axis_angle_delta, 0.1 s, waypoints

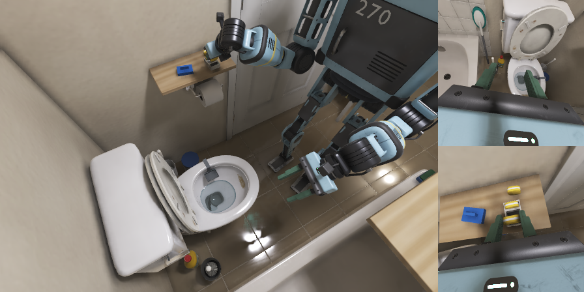R 354 -436 943, -11 -63 -76, -99 17 0, 35. L 521 112 883, 70 -33 -64, -43 -90 -1, 60. Base. Camera 806 150 1505, -31 -39 -87, -77 64 -1

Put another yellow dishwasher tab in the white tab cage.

right position: -0.1 0.3 0.0; rotation: 0.73 -0.07 -0.68 0.2; gripper: 3.0
left position: 0.1 0.0 0.1; rotation: 0.30 0.95 -0.07 0.2
base: -0.1 0.0 0.0
